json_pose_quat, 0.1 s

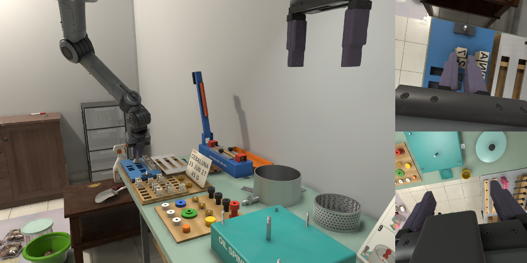R 339 -412 460, 0 0 -100, 0 -100 0, 94. L 237 464 72, 0 50 -87, 100 0 0, 16. Base. Camera -26 -740 455, 41 88 -23, 90 -43 -2
{"right": {"position": [0.339, -0.412, 0.460], "rotation": [0.000, -1.000, 0.000, 0.000], "gripper": 0.094}, "left": {"position": [0.237, 0.464, 0.072], "rotation": [0.183, -0.684, -0.682, -0.183], "gripper": 0.016}, "base": [0.000, 0.000, 0.000]}

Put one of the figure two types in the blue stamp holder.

{"left": {"position": [0.236, 0.464, 0.071], "gripper": 0.010}}
